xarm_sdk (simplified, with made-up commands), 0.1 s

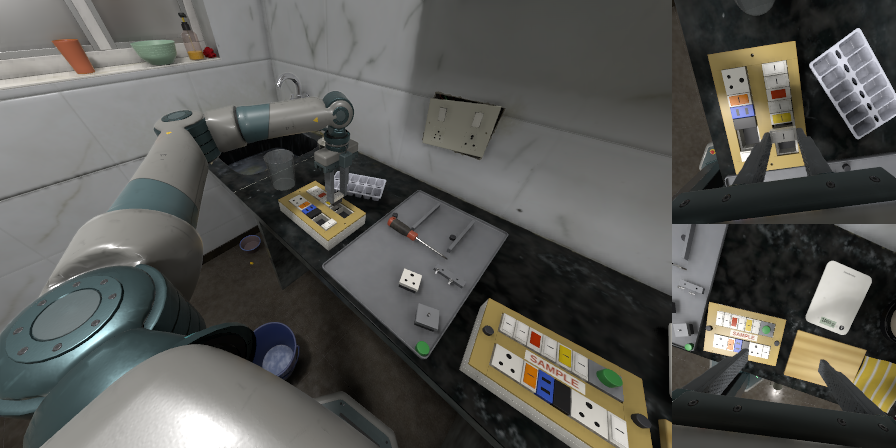R 440 -382 1090, 0 0 -100, 0 -100 0, 128. L 609 360 939, 0 0 -100, 98 -22 0, 45. Base. Camera 123 44 1388, 59 39 -71, 55 -84 0
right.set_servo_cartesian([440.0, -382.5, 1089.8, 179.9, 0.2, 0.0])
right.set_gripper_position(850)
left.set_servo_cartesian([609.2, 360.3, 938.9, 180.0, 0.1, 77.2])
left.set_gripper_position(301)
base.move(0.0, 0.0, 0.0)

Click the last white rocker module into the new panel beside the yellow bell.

right.set_servo_cartesian([439.8, -382.3, 1089.9, 180.0, 0.1, 0.0])
left.set_servo_cartesian([609.3, 359.9, 935.9, 180.0, 0.1, 77.2])
left.set_gripper_position(235)
